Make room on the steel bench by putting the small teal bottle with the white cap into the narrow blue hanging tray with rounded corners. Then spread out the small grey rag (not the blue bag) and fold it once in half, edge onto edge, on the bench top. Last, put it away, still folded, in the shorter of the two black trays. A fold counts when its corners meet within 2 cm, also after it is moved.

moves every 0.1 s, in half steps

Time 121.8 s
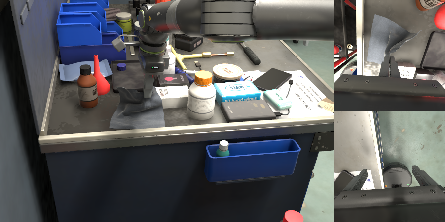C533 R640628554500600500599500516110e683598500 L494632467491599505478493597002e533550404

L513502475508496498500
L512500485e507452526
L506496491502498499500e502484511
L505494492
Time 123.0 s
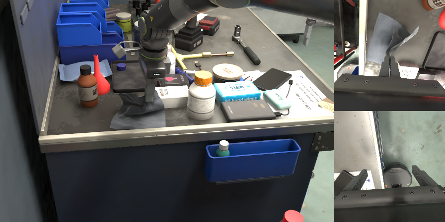C533 R640628554500600500599500516110e683598500 L495633465492599509476490597002e534537409

L515500463492498486500e494544471
L515506460491498485500e496550470
L513508464493498488500e495548477
L512512467494500490500
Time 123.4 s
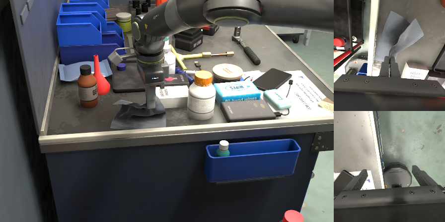C533 R640628554500600500599500516110e683598500 L496635458502600502474498597002e534545404

L510512470496500493500
L507506481498500497500
L505498490
hold
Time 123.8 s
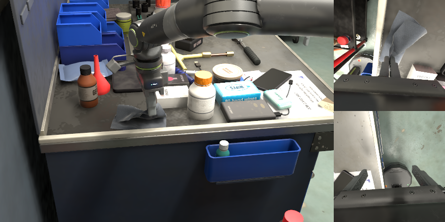C533 R640628554500600500599500516110e683598500 L497638455506600500475501597002e533548402

hold
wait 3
L504492495
hold
L506494494
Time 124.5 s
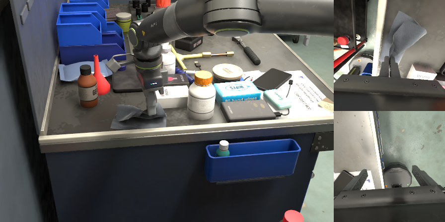C533 R640628554500600500599500516110e683598500 L497637455506600500475501597002e533548402

hold
hold
L501496502500502500500
L498498508
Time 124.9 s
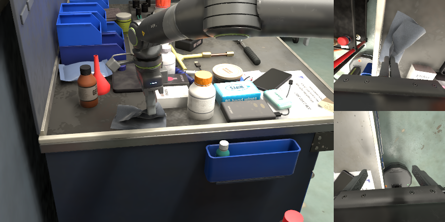C533 R640628554500600500599500516110e683598500 L497637456506600500476501597002e533549402

L497502514500504500500
L498502513498504501514
L501498506
L502496499
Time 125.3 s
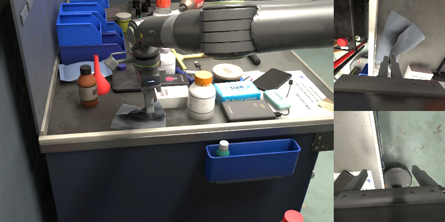C533 R640628554500600500599500516110e683598500 L496638459506600499477502597013e533558402

hold
L504494495
L502480496498504501500
L498466497497506499524
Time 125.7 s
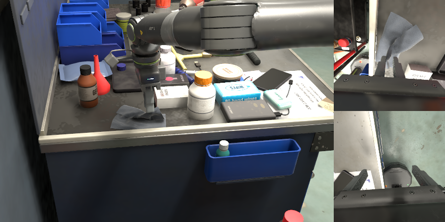C533 R640628554500600500599500516110e683598500 L495636459505600498479503598023e533557402

L486460499496506500500
L472462501496508505540
L464472503497506507500
L463482504497504507500
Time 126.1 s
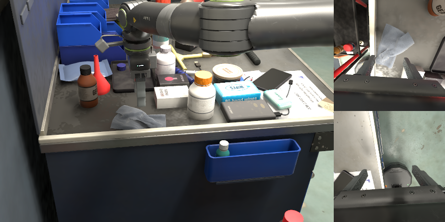C533 R640628554500600500599500516110e683598500 L488629460502600495483505598070e532558405

L478492502
hold
hold
L507496496501502502500
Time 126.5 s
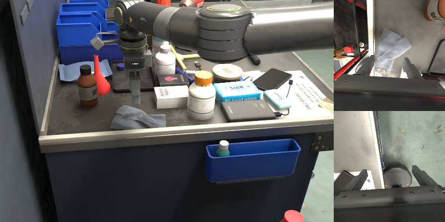C533 R640628554500600500599500516110e683598500 L486629460502600494484506599070e532562407

hold
hold
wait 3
L503498498
hold
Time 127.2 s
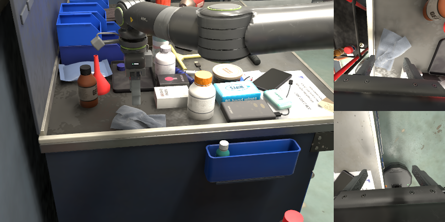C533 R640628554500600500599500516110e683598500 L486629461501600495485505599070e532562407

hold
hold
L499500498501524502495
L496502500502550503491
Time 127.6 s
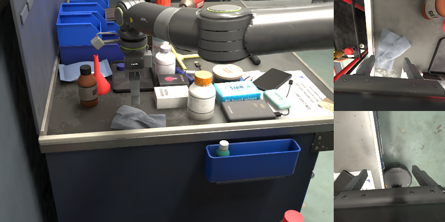C533 R640628554500600500599500516110e683598500 L486629461500600495492505600070e532563407

L492504502500562504500
L493504504500568504488
L491504505502570503500
L491504505502570503495
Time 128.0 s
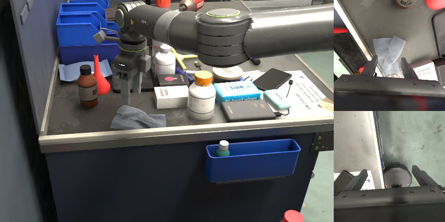C533 R640628554500600500599500516110e683598500 L483631462496600497542505591056e532565408

L491504505500570504500
L493504504500570504495
L494504506501570502500
L494504506501570502496
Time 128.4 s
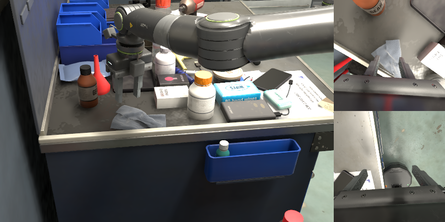C533 R640628554500600500599500516110e683598500 L481632464493600501582506556046e532567408

L491504505502568503500
L491504505502570503495
L494504506500570504500
L494504506500570504495
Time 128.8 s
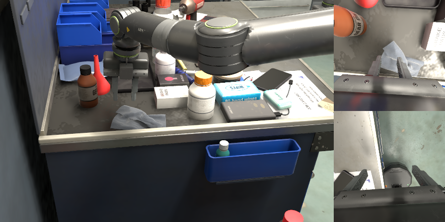C533 R640628554500600500599500516110e683598500 L478634466492600506600507507037e532569409

L494504506502570503500
L494504506502568503496
L494504506502564503500
L497502502502556503500
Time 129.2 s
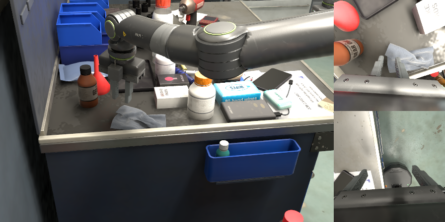C533 R640628554500600500599500516110e683598500 L476636468495599510590509457028e533573412

L500500500502534503500
hold
hold
hold
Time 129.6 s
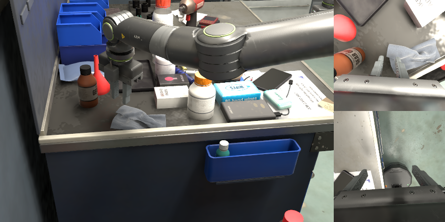C533 R640628554500600500599500516110e683598500 L476636469495599512582511444028e533573412

L503514501496500498500
L505530504494500494500
L506536506496500493500
L507530503497500495500
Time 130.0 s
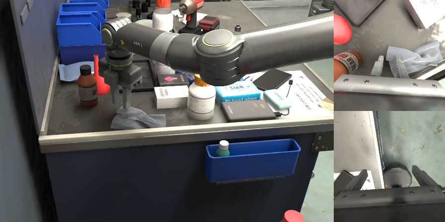C533 R640628554500600500599500516110e683598500 L475642470499600509582506443028e534579419

L506524499498500497500
L504518495499500498500
L504508495
hold
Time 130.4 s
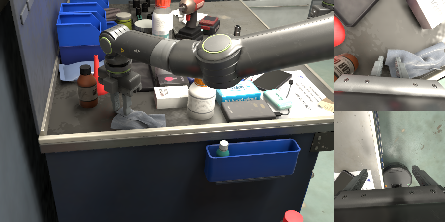C533 R640628554500600500599500516110e683598500 L476646470501600508582504443028e535583422

hold
hold
L503496498500500500495
hold
hold
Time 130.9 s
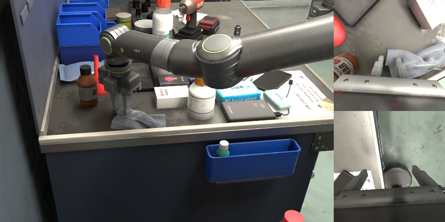C533 R640628554500600500599500516110e683598500 L476646470501600508582504443024e535583422

L505498497500500500494
hold
hold
L503496498500500500495
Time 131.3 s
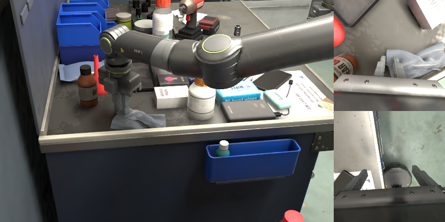C533 R640628554500600500599500516110e683598500 L476647470501600508582503443018e535583422

hold
L503496498501500502496
hold
L504496495
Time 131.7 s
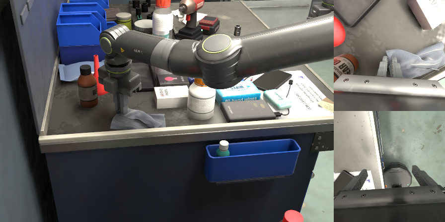C533 R640628554500600500599500516110e683598500 L476646470501600508582504443009e535583422

hold
L505498497500500500497
hold
hold
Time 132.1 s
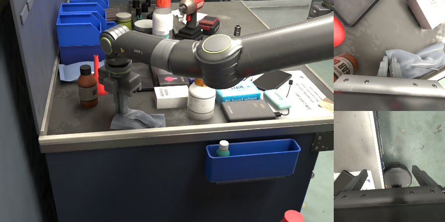C533 R640628554500600500599500516110e683598500 L476647470501600508582504443007e535583422

hold
L501488494501498502500
L498476489503492505500
L496472482504486507500
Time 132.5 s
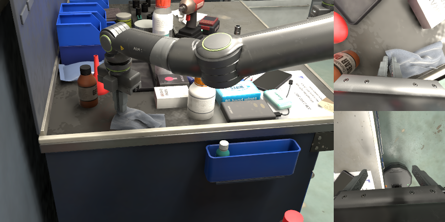C533 R640628554500600500599500516110e683598500 L475645469499600509583505445007e534581420

L490472473505480509500
L493480476504482507500
L500490488501490502500
hold
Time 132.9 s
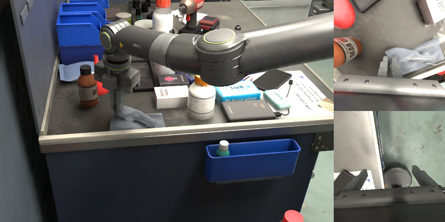C533 R640628554500600500599500516110e683598500 L473641465494599510589510456007e533576413

L504498500
hold
L504496495
L503496486501490502500
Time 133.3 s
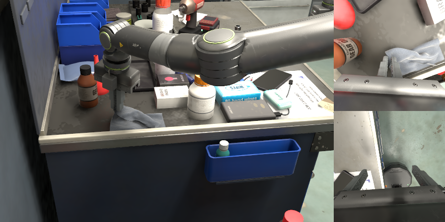C533 R640628554500600500599500516110e683598500 L473641465494599510590510457007e533576413

L500496474501476502500
L500496465501468502500
L500496465500466500500
L502498466501468497500
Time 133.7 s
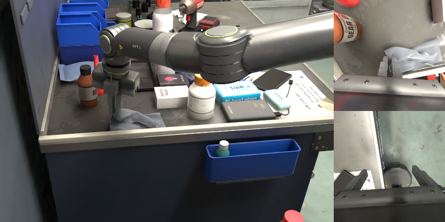C533 R640628554500600500599500516110e683598500 L472641459492599509597510479007e533573408

L503500467501470497500
L505500466501470497500
L506500468501472497500
L504498476499482498500
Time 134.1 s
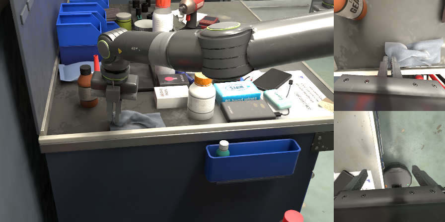C533 R640628554500600500599500516110e683598500 L473642452492599507600508501007e533569404

L504498488
L504498495500498500500
hold
hold
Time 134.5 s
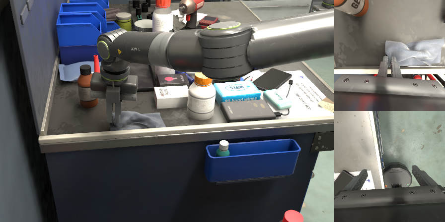C533 R640628554500600500599500516110e683598500 L472642452492599507600508502007e533569404

L506498491501494497500
L509500480501484494500
L510502475500480493500
L509502473500478493500
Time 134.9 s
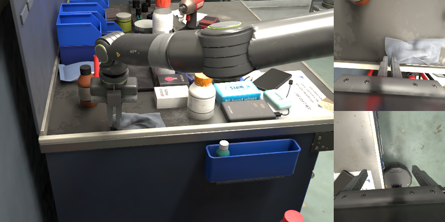C533 R640628554500600500599500516110e683598500 L474643448496600506599503514007e533568403

L508504483501484494500
L506508499501494497500
L505514504499500498500
L506520501498500497500
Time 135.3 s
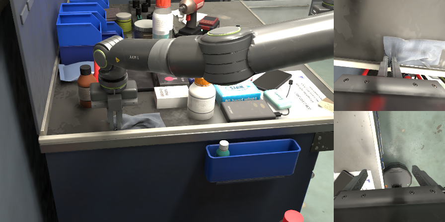C533 R640628554500600500599500516110e683598500 L474645448498600506598501519007e534571403

L504514500
L503502498500500500503
hold
L504500495498500501513
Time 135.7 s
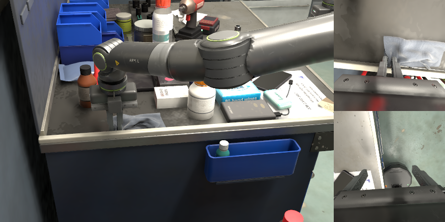C533 R640628554500600500599500516110e683598500 L474647448499600506598500519017e534574405

hold
L504498500
L504484500503498501500
L503462501503494501503
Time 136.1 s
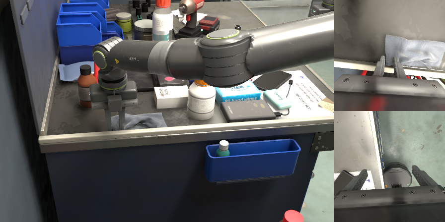C533 R640628554500600500599500516110e683598500 L474645448499600506598500521023e534573404

L510452508503478501500
L519454519503458501500
L522462524501446502500
L523470526500442500506
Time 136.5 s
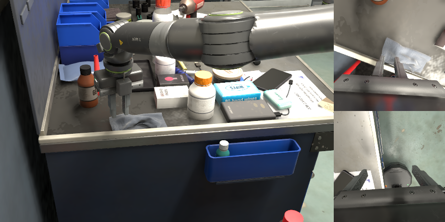C533 R640628554500600500599500516110e683598500 L477636453496600506586500551029e533563403

L523474526502442499500
L523476526502440499510
L523478521500440500500
L522480517499440498516
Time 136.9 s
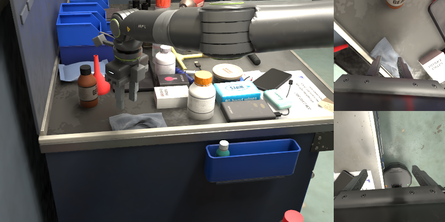C533 R640628554500600500599500516110e683598500 L481632459494600504554500584046e533559404

L520482513499440498500
L518486510501442497517
L516490507500444496500
L515492505500446496500
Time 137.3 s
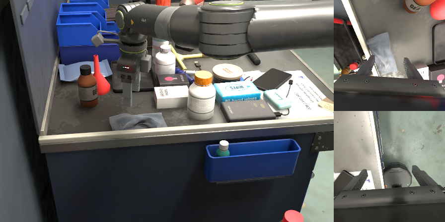C533 R640628554500600500599500516110e683598500 L484630462496600501513500599070e532560405

L513494502499464498500
L509496499500486500500
hold
hold
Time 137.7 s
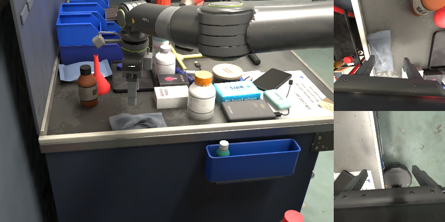C533 R640628554500600500599500516110e683598500 L485630463496600500502500600070e532560406

L516508483501506497480
L527518472500510496460
L531520467501512497500
L532522468501514497460
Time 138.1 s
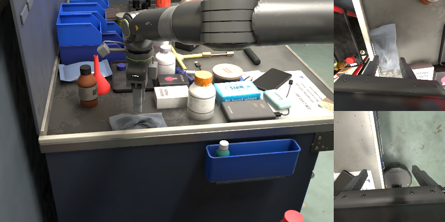C533 R640628554500600500599500516110e683598500 L490634458499600500509500600043e533555403

L529522471499514498467
L525522475500512496477
L521524480500510496500
L517524482501508497500
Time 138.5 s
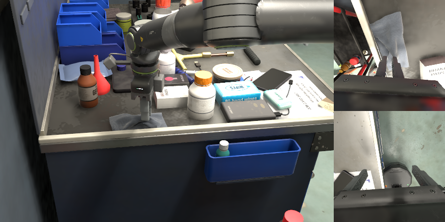C533 R640628554500600500599500516110e683598500 L494641453502600500518500598013e533553400

L512512488
hold
hold
hold
hold
